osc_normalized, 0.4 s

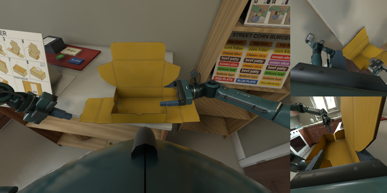R 451 -73 73, -1 99 -16, 100 0 -1, 94. L 363 324 33, 12 -55 -83, 49 -69 53, 0. Base. Head 0 50. Camera 106 0 471, 64 0 -77, 0 -100 0

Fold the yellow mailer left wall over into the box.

[0.000, 0.000, 0.000, 0.000, 0.000, 0.000, -0.71, -0.008, -0.196, -0.294, 0.011, 0.002, 0.023, 1.00, 0.000, 0.000, 0.000, 0.000, 0.000]
